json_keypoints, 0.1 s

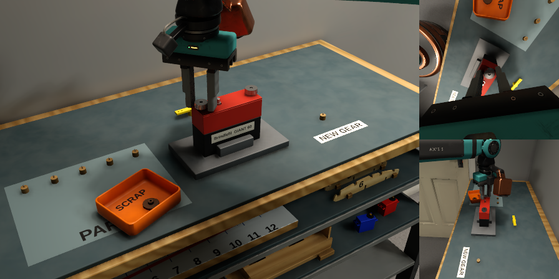R 633 462 129, 0 0 -100, 74 68 0, 29. Camera 6 755 520, 74 -36 -56, -45 -89 -2
{"arm": {"points": [633.1, 461.6, 248.9, 614.7, 445.2, 128.9, 650.5, 478.1, 128.8]}}

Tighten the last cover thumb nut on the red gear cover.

{"arm": {"points": [632.3, 461.4, 249.2, 628.3, 437.4, 129.2, 635.8, 485.5, 129.2]}}
